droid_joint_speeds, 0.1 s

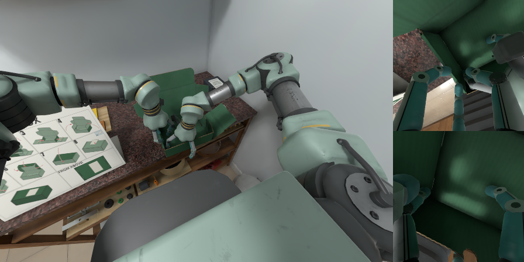R joints 92 36 -116 116 -117 62 -15, 432 -106 845, 5 25 -97, -16 -95 -25, 119, tips 0 -68 148, 59 29 146, -59 34 147. L joints 100 6 -110 91 -103 81 -32, 475 -37 919, 1 -4 -100, 0 -100 4, 35, tips 0 25 146, 22 -12 146, -23 -12 146. Torso joints 363. Base. Head -24 51. Camera 92 -32 1391, 57 -25 -78, -41 -91 0

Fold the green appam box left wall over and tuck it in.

[0.00, 0.00, 0.00, 0.00, 0.00, 0.00, 0.00, 0.14, 0.000, -0.031, -0.001, 0.000, 0.000, 0.000, 0.000, 0.000, 0.000, 0.00, 0.00, 0.00, 0.00, 0.00, 0.00, 0.00, 0.75, 0.000, 0.000, 0.000, 0.000, 0.000, 0.000, 0.000, 0.000, 0.000, 0.000, 0.000, 0.000, 0.00, 0.00, 0.00]
